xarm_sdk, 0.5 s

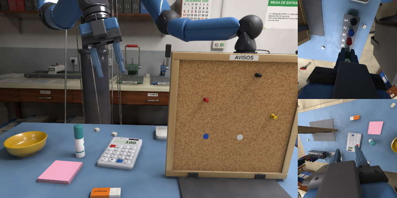R 588 152 255, 24 24 -94, 2 -97 -24, 46. L 500 571 159, -1 0 -100, -99 15 1, 17. Base. Camera 1082 193 309, -96 12 -26, 11 99 2
right.set_servo_cartesian([587.8, 152.2, 254.8, -165.6, -13.7, -2.6])
right.set_gripper_position(420)
left.set_servo_cartesian([499.7, 571.1, 158.9, 179.6, 0.0, -98.7])
left.set_gripper_position(152)
base.move(0.0, 0.0, 0.0)

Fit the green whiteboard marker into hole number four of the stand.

right.set_servo_cartesian([587.6, 152.1, 254.9, -165.5, -13.7, -2.6])
left.set_servo_cartesian([499.5, 571.3, 143.9, 179.7, 0.1, -98.7])
left.set_gripper_position(0)
